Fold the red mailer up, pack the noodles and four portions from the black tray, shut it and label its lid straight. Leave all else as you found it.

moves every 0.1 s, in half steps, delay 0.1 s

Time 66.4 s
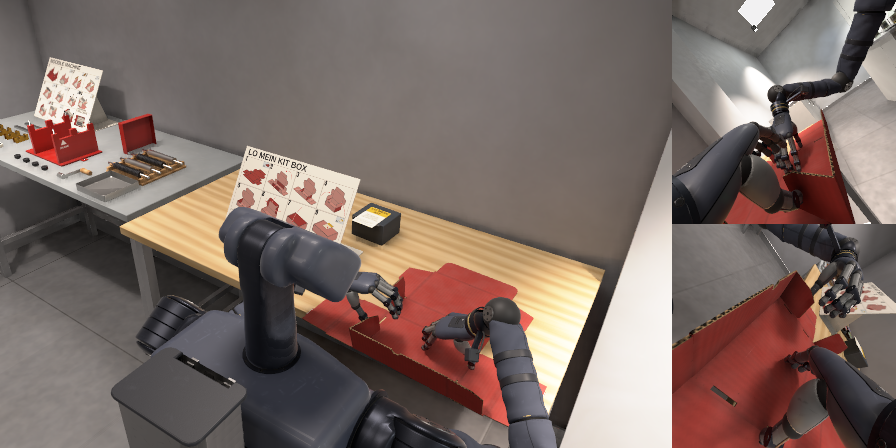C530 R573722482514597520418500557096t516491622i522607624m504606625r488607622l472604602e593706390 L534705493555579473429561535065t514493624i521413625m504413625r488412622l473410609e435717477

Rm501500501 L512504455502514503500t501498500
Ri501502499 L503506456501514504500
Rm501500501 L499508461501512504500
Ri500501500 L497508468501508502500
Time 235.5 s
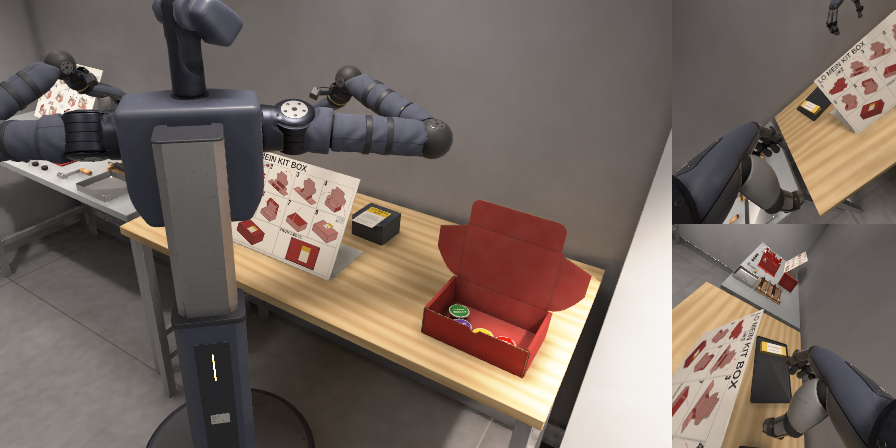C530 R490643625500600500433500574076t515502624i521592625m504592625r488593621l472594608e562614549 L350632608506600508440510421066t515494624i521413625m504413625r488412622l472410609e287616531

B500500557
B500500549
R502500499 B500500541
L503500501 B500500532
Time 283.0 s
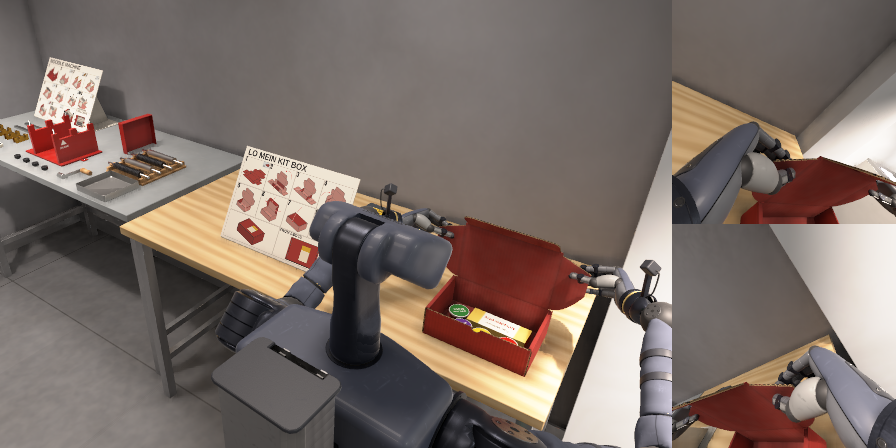C530 R645675500428526565567500574003t515534624i521553625m504551626r487552622l472553609e633690381 L579675544587526458456500410000t516462624i521449625m504448625r487447621l472447610e478706494

Rt503527489i499490494m501493496r501496498l501499500 Lt503474488i499514494m500509496r501503499l501502499
Rt503526488i499488494m501492495r501495498 Ll501502499
Rt503525489i499487494m500490495l501498499 Lr500502499
Li499515493l501501500
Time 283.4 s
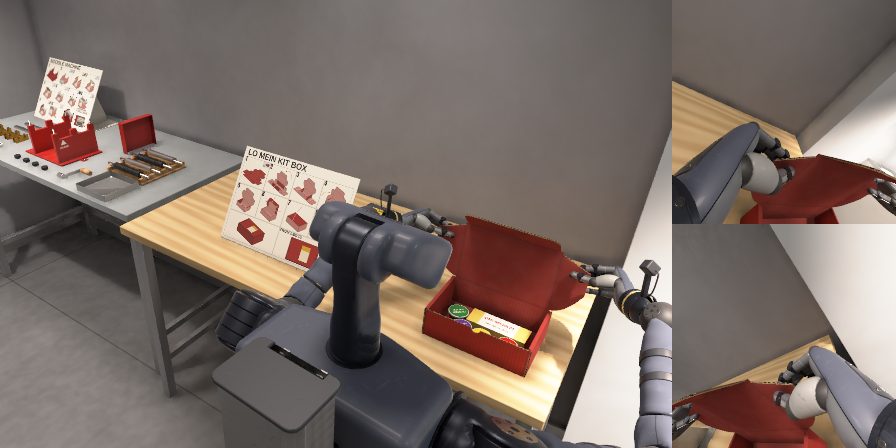C530 R645675501428526565567500574000t515539623i521551624m505551625r487552622l473553609e633690381 L579675544587526458456500410000t516461624i520448625m504448625r488448621l472448609e478706494

Rr501495498l500499500
hold
hold
hold
R499500496500508500500 L495500496498492501500
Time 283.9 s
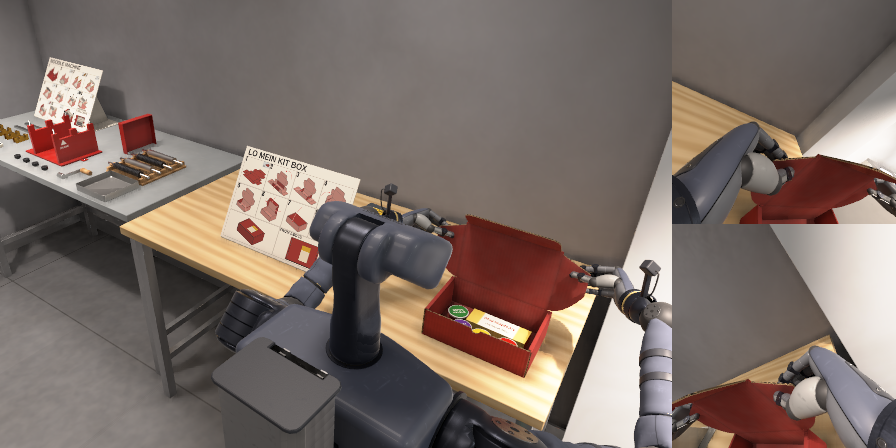C530 R645675501428526565567500574000t515539624i520551624m503551625r488551622l473552609e633690381 L579675544587526458456500410000t515461624i517449625m504449625r488448620l473448609e478706494

R492500489498522501500 L492502489498478501500t503475488r500501500l499501500
R487500482498534501500t502525489i499488495l499499500 L490502483500466500500
R484502482500536500500 L490502480500464500500
R482502486500536500500 L493502480500462500500
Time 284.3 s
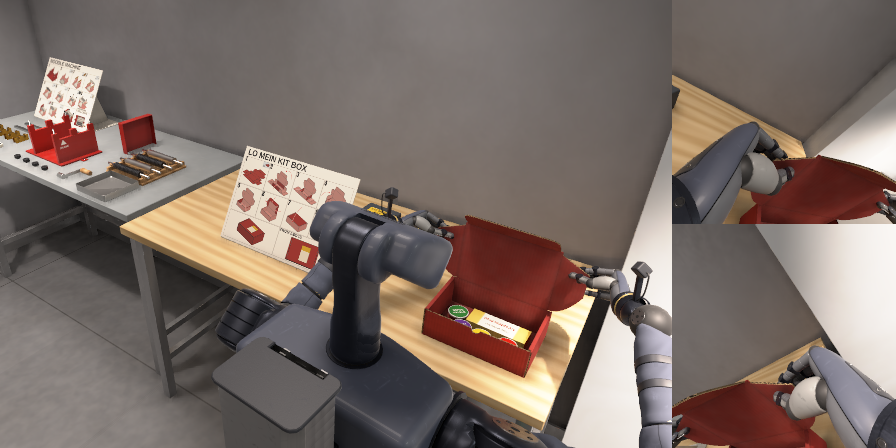C530 R643675499438526574577500564000t515538624i520551624m503551625r488551622l472552609e635690374 L578675542592526471470500405000t515461624i517449625m504449625r488448621l472448610e476710491

R481502492498536501500l501497499 L496502481498462501500r500502499l500503499
R480502493500538503500 L499502478497462500500
R477502492500538503500 L500502477497462500500
R474502495500540503500 L502502473497462500500e547526457
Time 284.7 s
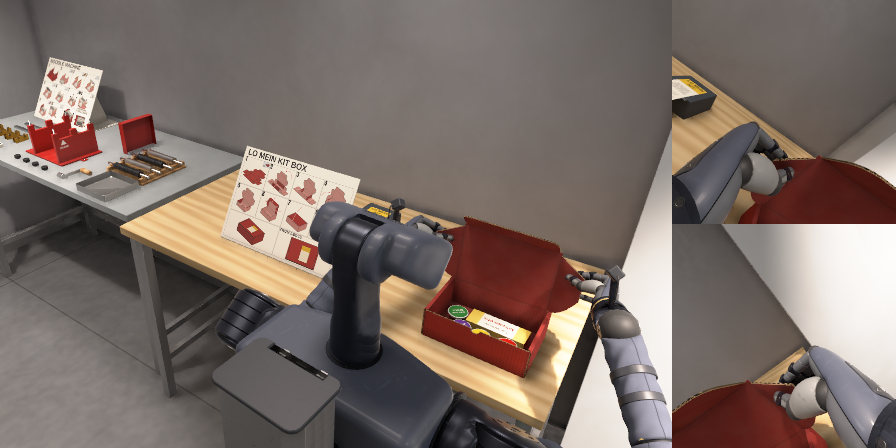C530 R641675497461526588591499541000t515538624i519551624m503551625r488551622l472551609e632696371 L577675539596526497497501400000t515461624i517449624m504449625r487448621l471448610e480718483

R473502498500540503500 L507502472497462500500e534514472
R471502502500538503500 L511502472500462500500e529504485
R468502507500534503500 L515502471500466500500e531498491
R467502510500530503500 L520502470497470500500e534494495
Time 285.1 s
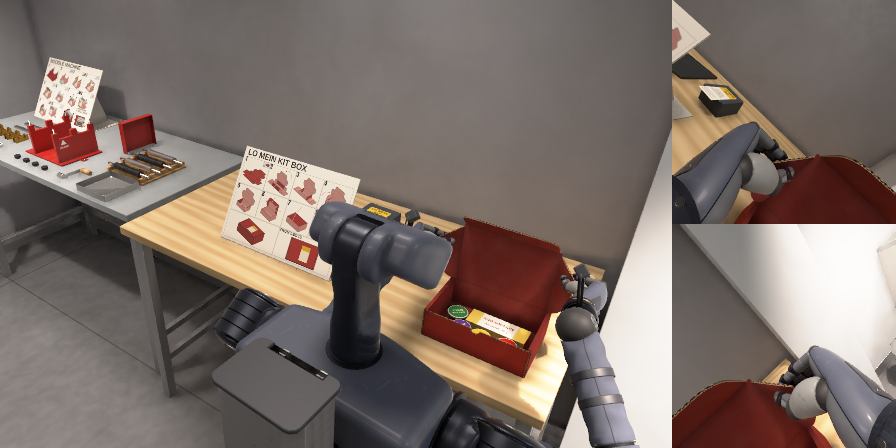C530 R637675495487526596599499513000t514539624i519551624m503551625r488551622l472550609e624706378 L577675535593526525526501403000t515461624i517449625m504449625r487448620l471450609e487721476

R467502513500526503500 L524502472497474500500t502475489i503516493l501501500e534488499
R468502517500522503500 L529502475499478498500e534486502
R468502521498520501500 L533502477500484500500e536486501
R467506513500512503500 L525506471500490500500e523490500
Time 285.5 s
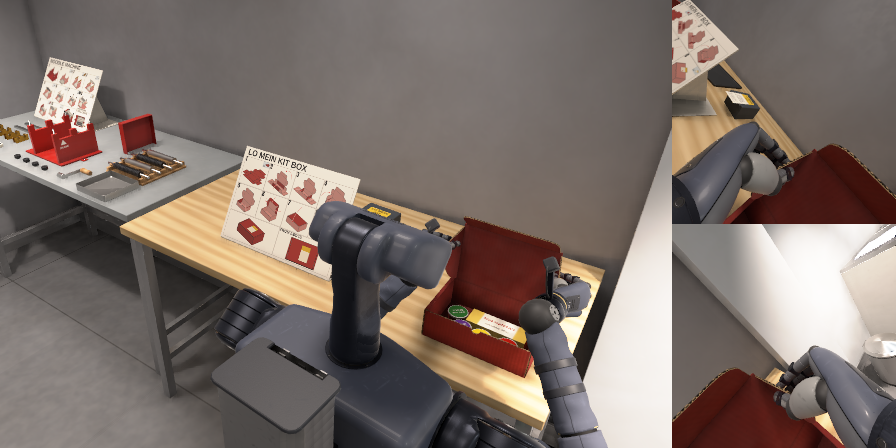C530 R632675496508526596600499492000t515539624i519552625m502551625r488549621l473549609e616710388 L580675531586526545546500411000t515461624i517448625m504448625r487449620l472451609e493719476

R462514493500502503500t502524489i501485493r500498499 L511512459t503474488i503516493m501509496e495496506
R459522479t503525489i501486494m502491496 L500522450e473502510
R458528474 L493530448e466510505
R461534475m502489495r501496498 L491536452496508501500e470518490
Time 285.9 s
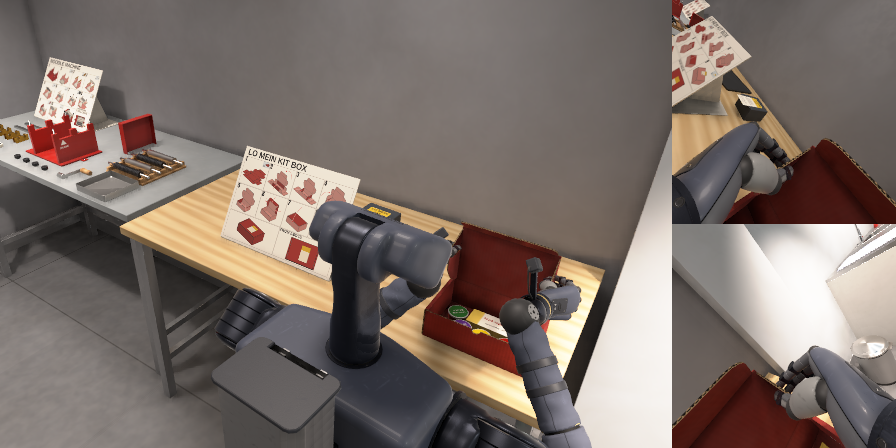C530 R628676493516525595599499483000t515540623i520554625m502554626r487551622l473549609e613713389 L579676526582525552553501415000t514459623i516444626m503444627r487448621l472451609e493718478

R464540475m502487493 L493542455e473524480
R464544479 L493546458e470524477
R468546484 L494550462e470524477
R473546488 L499550468e474520479
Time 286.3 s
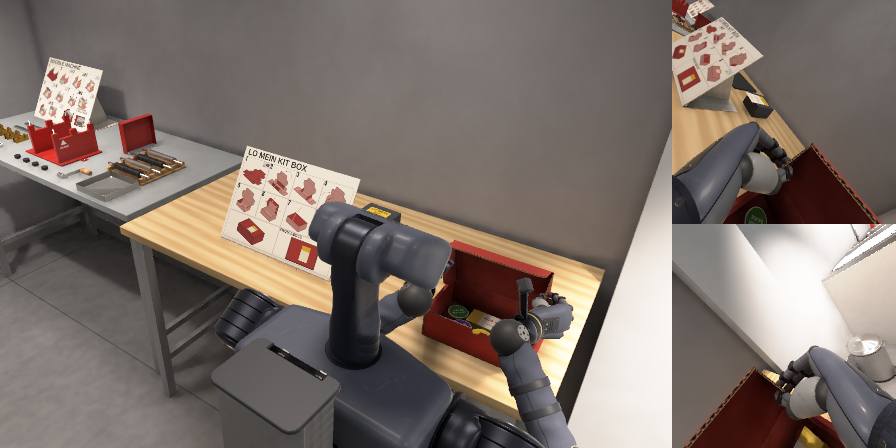C530 R622682485516524596599498483000t514540623i520556626m503555627r488551622l473549609e611718382 L574682518582524552553501415000t514458623i516443626m503443628r487447621l472451609e486722475

R476546491491492504500 L499550473492508506500
R481546494489494506500e498506481 L500548477490508510500
R486542498489494506500t505523489r500497499 L502546483490506510500
R490536500488494504500 L503540488492506509500
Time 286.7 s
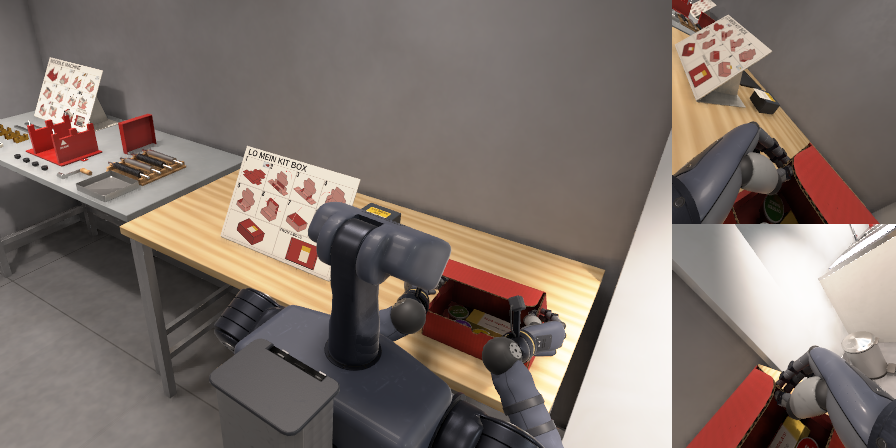C530 R619690481516527595599499484000t514540623i520556626m503555627r488549621l473549609e609721376 L571690513582527551553501415000t514458623i516443626m503443628r487447621l472451609e481726471

R491532502488494504500 L504536492492506509500
R494526505t505524489i500482492 L506528495
L508520497
R496512508i498483493l496501501
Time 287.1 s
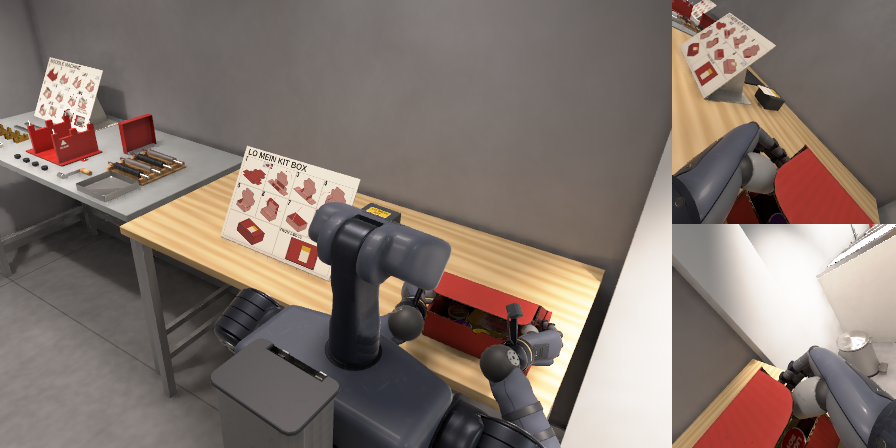C530 R618695479515531594599499485000t515539623i522556626m503553626r488548621l475549608e609722373 L569695511581531550552502415000t514458623i516443626m503444628r487448621l473451609e479727470

Ri494482492m501491495r500499499
hold
Ri499483492m502490495l492501501
Ri504485494
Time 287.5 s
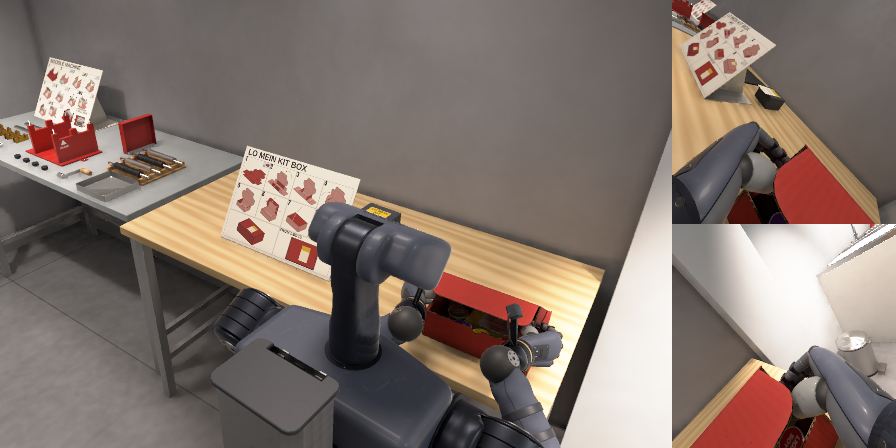C530 R618696479515532594599499485000t517539623i516554625m503552625r488547620l477549609e609722373 L569695511581531550552502415000t515459623i516443626m503444627r487448620l474451609e479727470

R499506506t501513495i502492497m501495498l497500500
R501504502t499500500i499500500m499500500l499500500 Lr501501500l497500500
R502500499t499499500i496501500m499501500r500502500l499501500
Rt500498500i498502500m499503500r500503500l500502500
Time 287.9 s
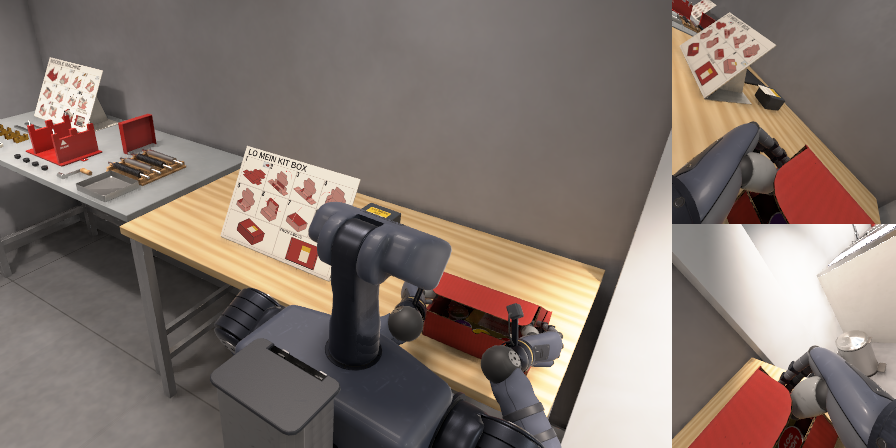C530 R618696479514532594599499485000t517538624i518555625m503553626r488547620l477549608e609722372 L569695511581531550552502415000t515459623i517444626m503444627r488448621l474452609e479727470

R502498499t500497499i499503499m499504499r500505500l500504500 L510512497494506502500
R500498497t500492500i500507499m500510500r500508500l499509500 Lt503476489l495499501
R496500488500494500500t499490500i501512499m501513499r499514501l497519501
R492502473501482502500t499492501i504511500m501513499r500513501l496516501 L509512498
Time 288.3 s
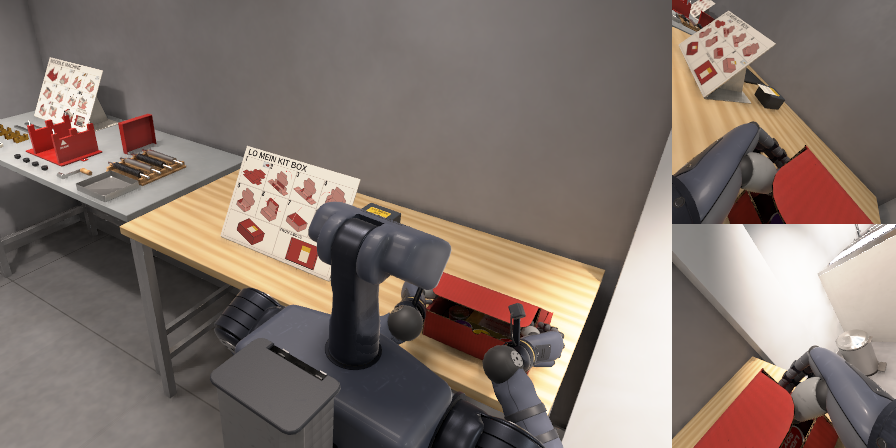C530 R618695478513532594599500487010t517534623i516560625m502559625r488553620l477554608e610722372 L570695511581531549552501414000t515459623i517444626m503444627r488448621l475452609e479727470

R502498463500472500500i503505501m501505500r500513501e541470419
R518496461497466500500i503500501m501500501r500506501 Li503518493l493499501
R534494462492464499500i502498500r500502501 L504512499
R548492464489466498500 Lt504475488l492499501
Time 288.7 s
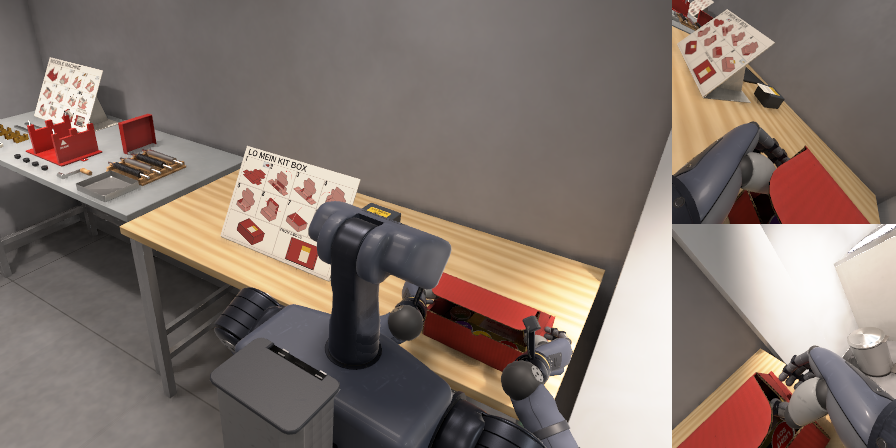C530 R618695471496533594600500505028t516526624i519569625m504569625r487569621l473570609e617716357 L570695511581532549551501414000t515459623i518445626m503445627r488448621l475451609e479727470

R552490466489468498500i501499500 Lm501510495l490499501
R550490470489470498500
R539492478492478499500
R520496490 Lt501475488l488499501
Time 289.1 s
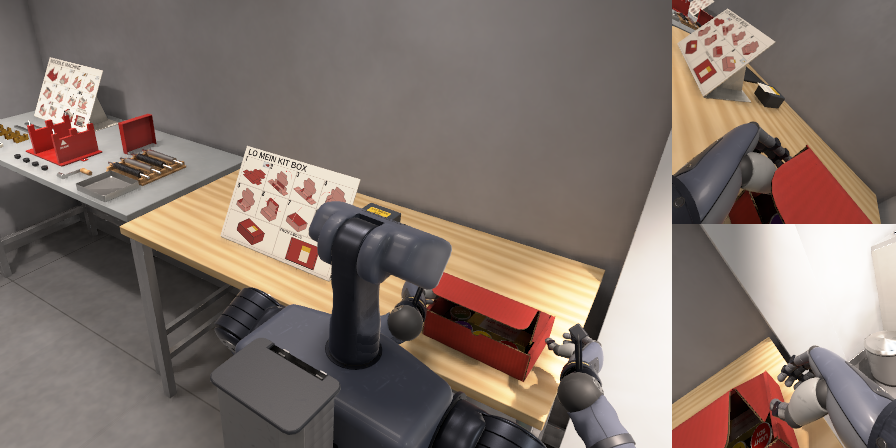C530 R627693463474541588596500529027t516526624i521568625m504568626r487568622l473570609e628697338 L570696511581532549551500414000t517459623i521445626m504445627r488448621l476451609e478727469

R506500498
hold
hold
hold
Li499519492l487499500
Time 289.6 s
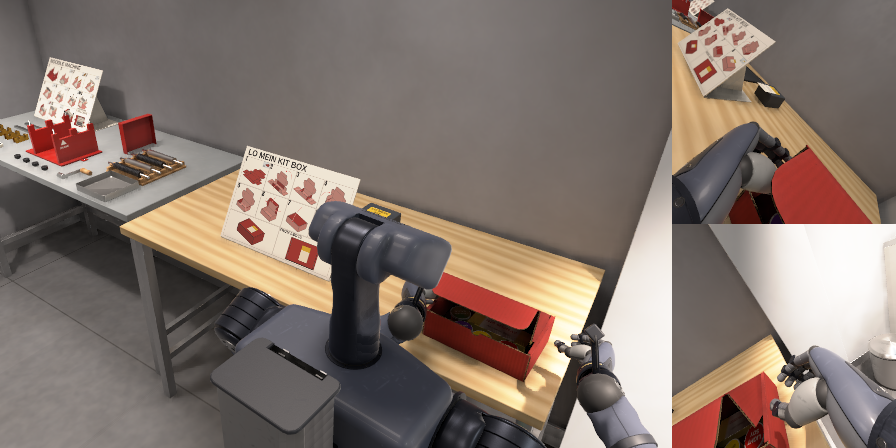C530 R629692462470542586594500533026t516526624i521567625m504568626r487568622l473570609e630692335 L570696511581532549551500414000t517459623i521445626m504445627r488448621l476451609e479727469

R501502502
hold
R501502502 Li492519491m501507496r500501499l488500501
hold
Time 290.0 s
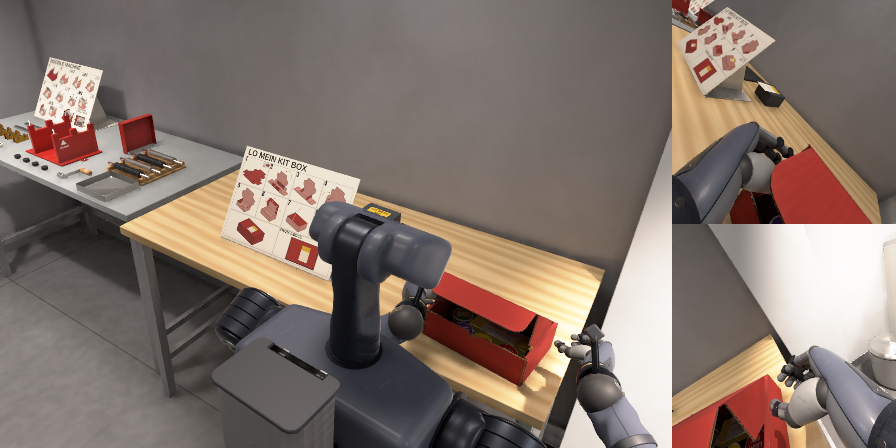C530 R629693462470542586595500533026t516526624i521567625m504568626r487568622l473570609e630692335 L570696511581533548551500414000t519460624i528447626m504448626r488449621l477450609e479727469

Lm501506497
R501498502497498500500t499496500i500504500m500504499r500504500l500504500 Li499516493l488501500
R500480503485494496500t499487500i500513500m500512499r500512500l500513500 Lt500473487i501515494m500506498
R501460504474488492500t500481500i500519500m500518500r500519500l500517500
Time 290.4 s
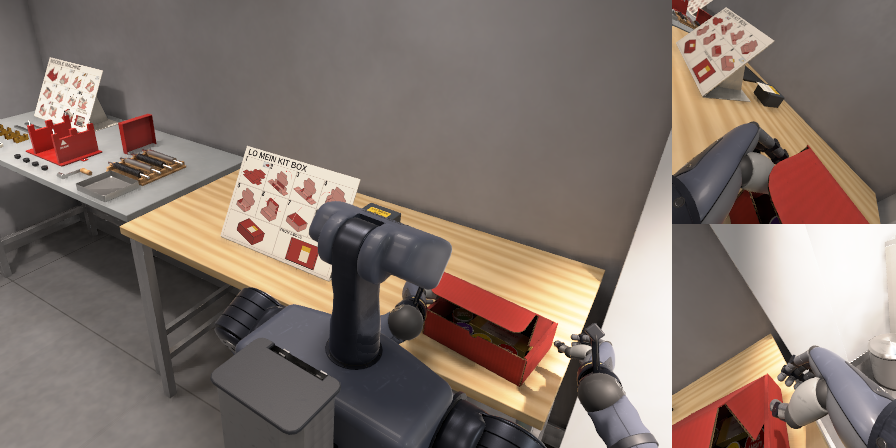C530 R629692462469544584594501534031t515524624i521570625m504570625r487570622l473572609e630692335 L570696511582532548551500414000t517460624i519447626m505447626r488449620l475449609e479727470

R499452506468484491500t500484500m500515500r500514500
R498452504467484493500r500508500 Li497517492l488500501
R496452505467484493500l500502500e525462554
R495454506467484493500l500502500e523464560
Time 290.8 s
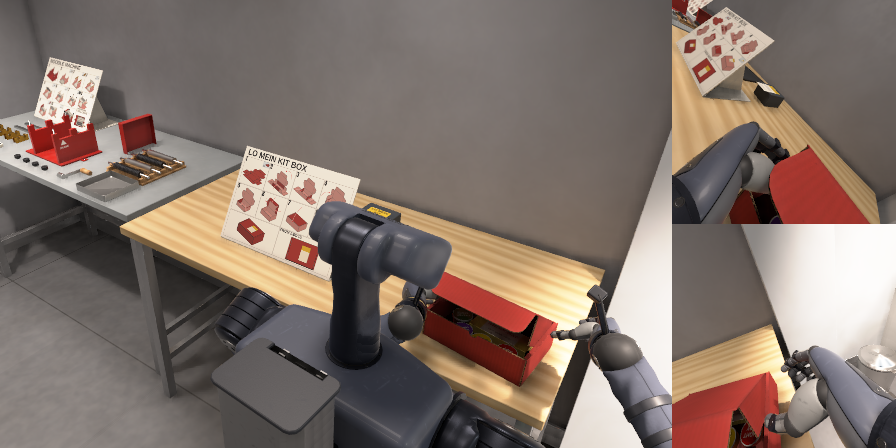C530 R629683462465564568590504543065t515507624i521587625m504587625r487587622l473588609e636682343 L570696511582532548551500414000t517460624i518447626m504447626r488449620l475449609e479727470

R493456510467484493500e521464567 Lt500473487i503512495l487500500
R488458514468484491500e515468576
R482460519468484491500
R474466525469484489500 Li501515494l486500501
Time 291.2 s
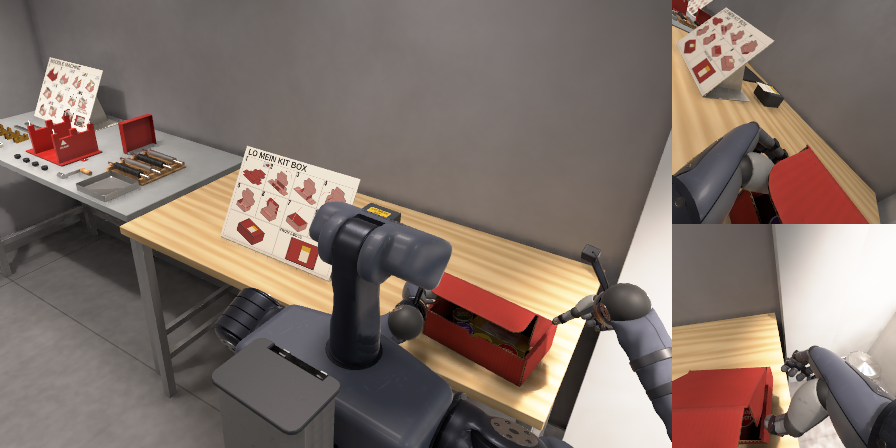C530 R626674463462580547585510552066t515506624i521587625m504587625r487587622l473589609e641675357 L570696511582532548551500414000t517460624i519446626m504447626r488449620l475449609e479727470

R457474535470482487500
R441482547470482487500
R427492560473482488500
R419500569475482486500
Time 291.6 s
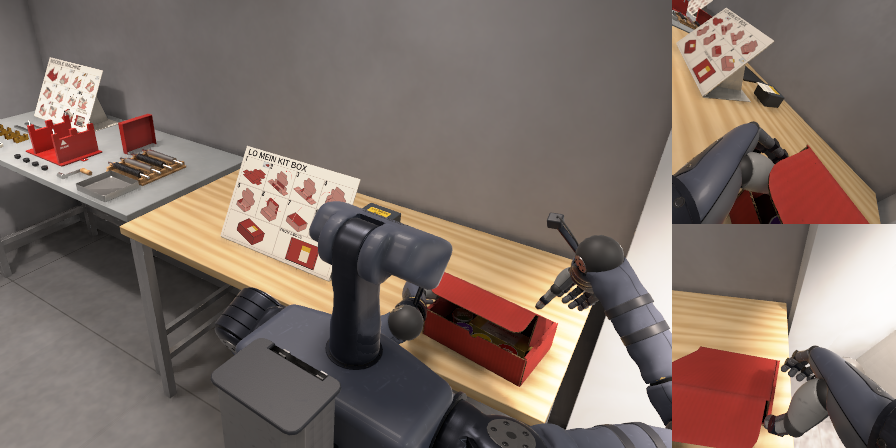C530 R616669470465591522578515560067t515506624i521587625m504587625r487587622l473589609e640667379 L570696511581533548551500414000t517460624i518446626m504447626r488449620l475449609e479727470

R415504570478482487500e463450603 Lt499473486m501506497l485500500
R413504571478482487500e457436593 Le497502500
R413504568478482487500e448430590
R415504567478482487500e436438588 Lt498474487m500505498l484500500
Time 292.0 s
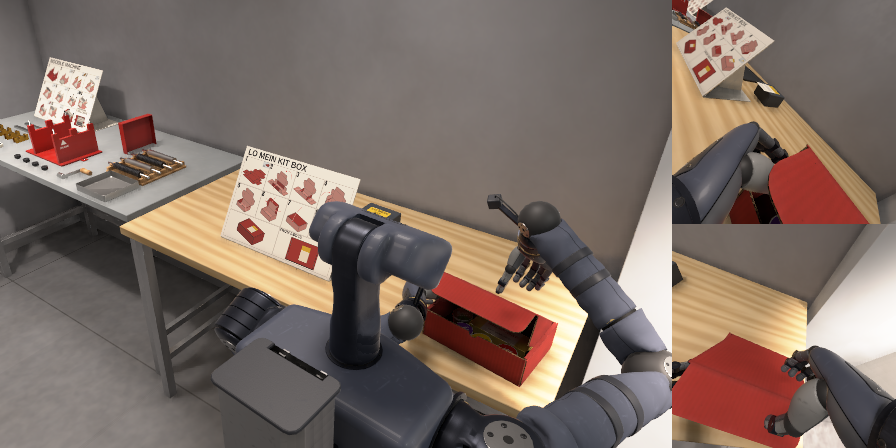C530 R598670484473596501571520567066t515506624i521587625m504587625r487587622l473589609e632656402 L570696511581533548551500414000t517459623i518446626m505446626r488449620l475448609e479727470

R418508564479482486500e427446585
R425516559482484489500e427444570
R450530540488490494500e455460537
R479542518495496496500e484492512
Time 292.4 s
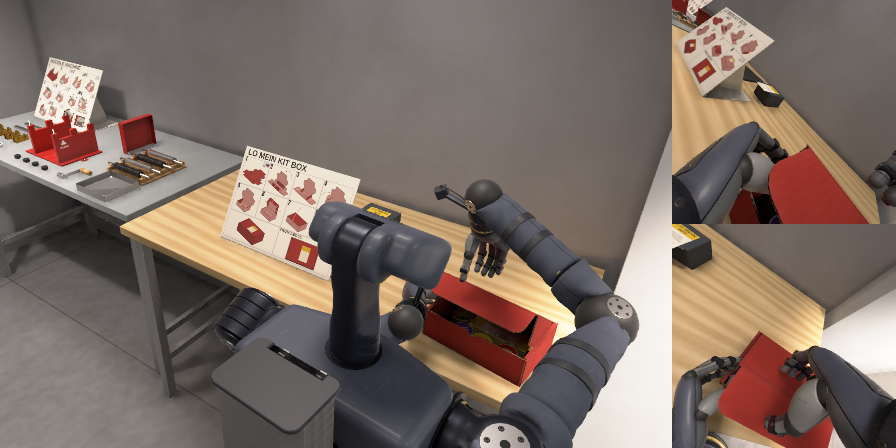C530 R581672496483597483564524573067t515506624i521587625m504587625r487587622l473589609e617643420 L570696511582532548551500414000t517460623i518446626m504446626r488449620l475448609e479727470

R496548505 Ll484500500
R501542502
R502526503
hold
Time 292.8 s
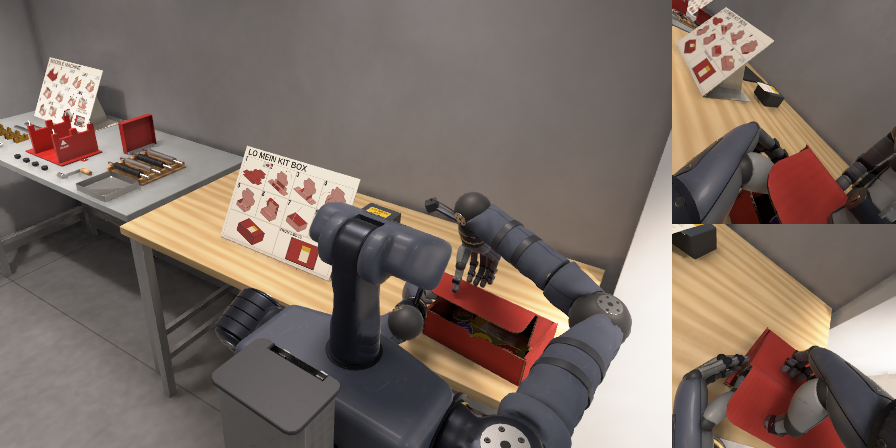C530 R580681497484597482564524573066t515506624i521587625m504587624r487587622l473589609e615644422 L570696511581533548551500414000t516459623i518446626m504446626r488449620l475447609e479727470

Rm500501501 Lt497474487l483499500
hold
Lt498480491i501511496m500504499l490501501
Rm500501501 L503506500t499493498i501504499m500501500r500501500l498501500
L502502499t500501500i500499500m500499500r500499500l501500500
Rm500501501 L502500499t500502500i499498500m500498500r500498500l500498500
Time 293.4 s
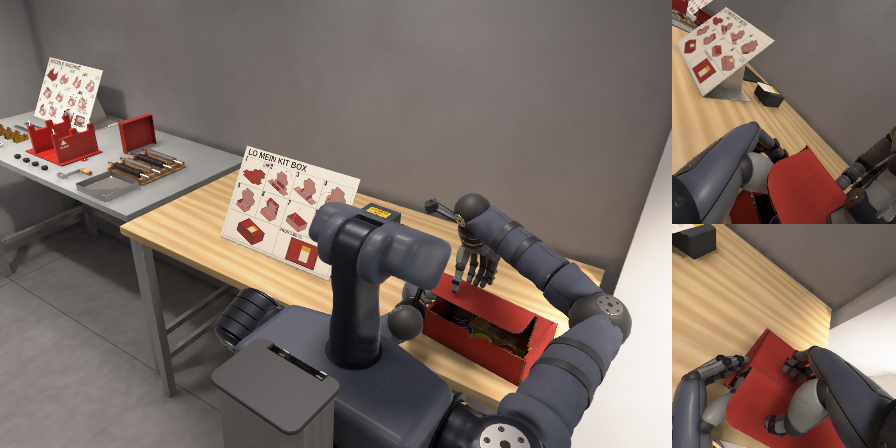C530 R580681498484597482564524573066t515506624i521587625m504587625r487587622l473589609e615644421 L570696511581533548551500414000t516460624i519446626m504446627r488449620l475447609e479727470

R499504498 L502496499t500503500i499497500m500497500r500496500l499496500
L499496496t500503500i499496500m500496500r500495500l500495500
L495496494500502500500t499513500i501487499m500487499r500490500l499489500
L486498491502514499500t499515500i502489500m500489499r500489501l498490500e461496512
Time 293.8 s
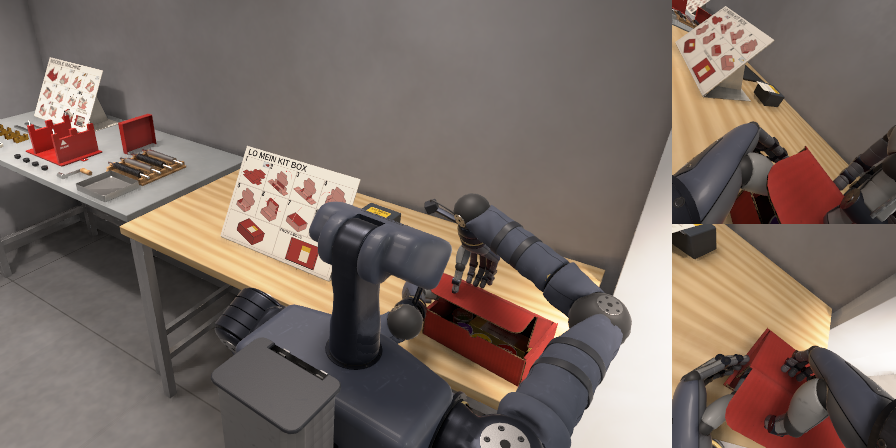C530 R580681498484597482564524573067t515506624i521587625m504588625r487587622l473589609e615644421 L570695510582533547550500413006t516463624i518442626m504443627r488445620l475443609e479727470

L477500490502528499500t499514500i502493500m500493499r500491501e426490521
Rm500500501 L471498492502536499500t499504500i502499500r500495501l498494500
L469496496500538500500t500498500
L464496512498536504500t500495501l499498500
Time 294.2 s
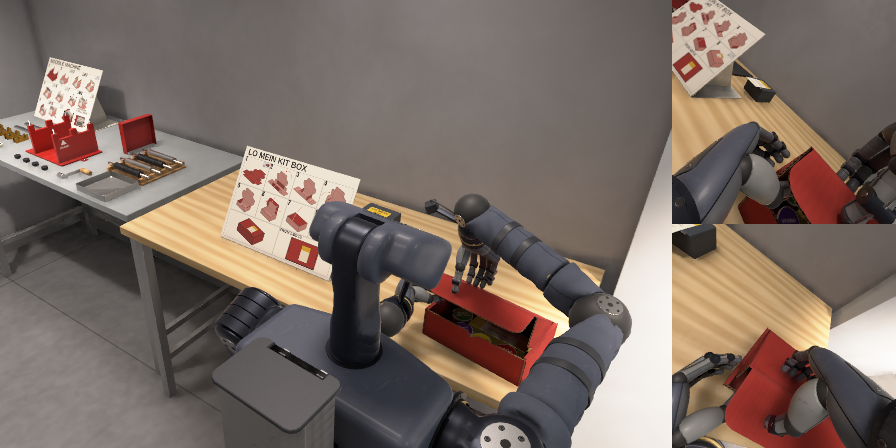C530 R580682498484597482564524573067t515506624i521587625m504588626r487587622l473589609e615644421 L566695508589532533534500406031t515478624i520432626m504433626r488434621l473432609e466726473

Rm500499500 L456494528499534508500
Rm500499500 L455490539500534513500t500498500e391416555
L458488544501534514500
L469486549503532518500
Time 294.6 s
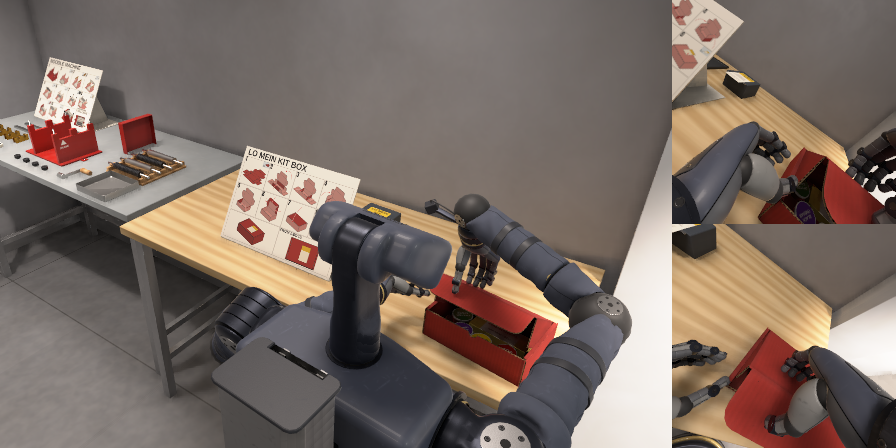C530 R580682498484597482564524573067t515506624i521587625m504588626r487587622l473589609e615644421 L558694512592537508509501400026t515474625i521433625m504433626r488433621l472430609e444713482

L483488550506530518500
L497490552510528520500
L508490554511526522500
Rm501499499 L514490552514526522500
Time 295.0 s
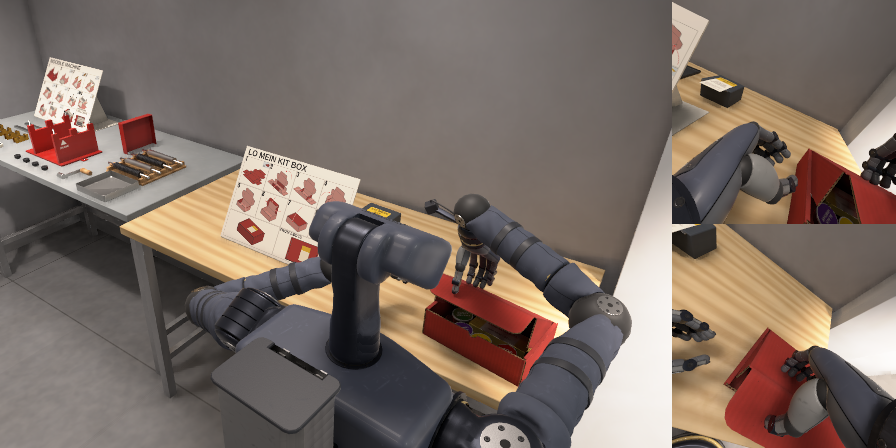C530 R580682498484597482564524573067t515506624i521587625m504588626r487587622l473589609e615645421 L553692522586550490485505401026t515474624i521433625m504433626r488433621l472430609e432695491

Rm501498499 L519490551514526522500
L519492551514524522500
Rm500498500 L519490551516524521500
L517490550516526521500
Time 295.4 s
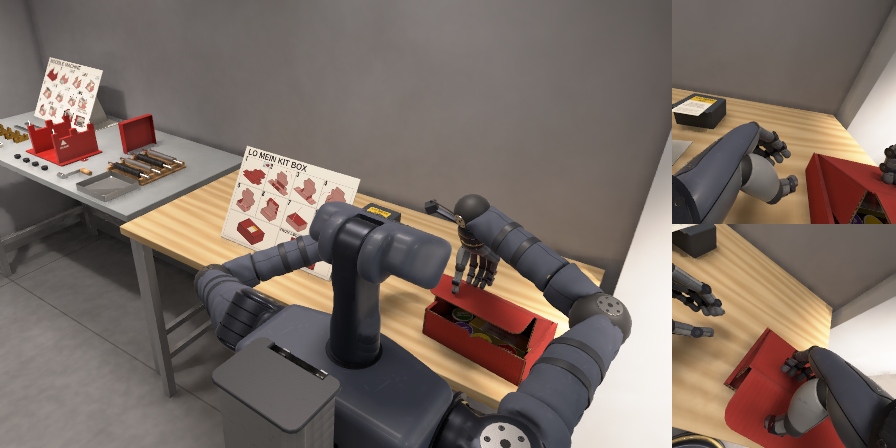C530 R580682498484597482564524573067t515506624i521587625m505588625r487587622l473589609e615645421 L557690533574564480466511407026t515474624i521433625m504433626r488433621l472430609e438686498

L517490550516526521500
L519492546516524521500
L519492541514520519500
L511496524508512511500
